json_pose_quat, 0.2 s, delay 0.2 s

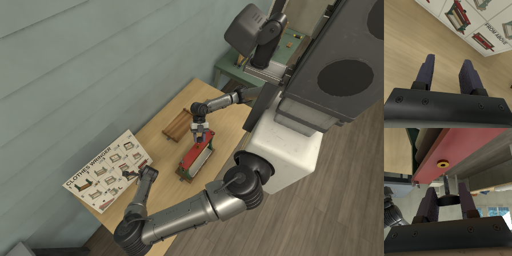R 305 -24 283, -37 54 -76, -80 -60 -3, 36. L 485 300 161, 42 6 -91, 30 -95 8, 44. Base. Camera 120 449 1203, 24 -48 -85, -86 -51 4
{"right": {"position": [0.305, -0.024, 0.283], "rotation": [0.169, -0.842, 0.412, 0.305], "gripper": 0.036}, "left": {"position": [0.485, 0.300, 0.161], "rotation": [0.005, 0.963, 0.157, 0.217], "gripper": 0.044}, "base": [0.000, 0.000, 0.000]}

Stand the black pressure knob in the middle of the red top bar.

{"right": {"position": [0.301, -0.013, 0.267], "rotation": [0.160, -0.827, 0.434, 0.319], "gripper": 0.000}}
